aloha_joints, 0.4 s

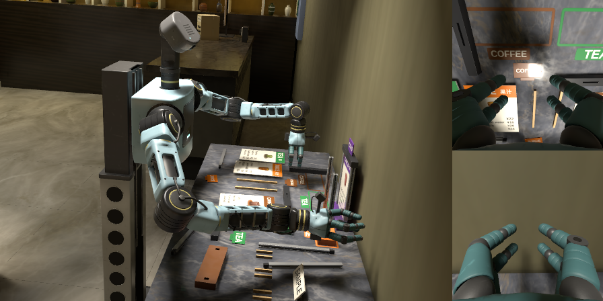R joints 27 58 -48 99 137 34 15, 649 -324 162, 100 -2 -3, -2 -100 1, 33, tips 18 -25 130, 19 25 131, -19 25 131, -19 -25 131. L joints 51 52 -45 90 66 -101 116, 510 328 95, 0 0 -100, -1 -100 0, 63, tips 19 40 124, 19 -40 124, -19 -40 123, -19 40 123. Torso joints 633. Base. Camera 367 -1510 782, -7 94 -34, 99 10 5
[0.884, 0.901, -0.783, 1.568, 1.156, -1.763, 2.022, 0.56, 0.019, 0.040, 0.124, 0.019, -0.040, 0.124, -0.019, -0.040, 0.123, -0.019, 0.040, 0.123, 0.476, 1.010, -0.832, 1.731, 2.392, 0.592, 0.258, 0.30, 0.018, -0.025, 0.130, 0.019, 0.025, 0.131, -0.019, 0.025, 0.131, -0.019, -0.025, 0.131, 0.633, 0.000, 0.000, 0.000]

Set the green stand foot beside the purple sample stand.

[0.884, 0.900, -0.784, 1.572, 1.156, -1.765, 2.026, 0.56, 0.019, 0.039, 0.123, 0.019, -0.040, 0.123, -0.019, -0.039, 0.124, -0.019, 0.040, 0.124, 0.473, 1.012, -0.829, 1.731, 2.388, 0.590, 0.264, 0.30, 0.018, -0.025, 0.131, 0.019, 0.025, 0.131, -0.019, 0.025, 0.131, -0.019, -0.024, 0.131, 0.633, -0.001, -0.053, 0.000]
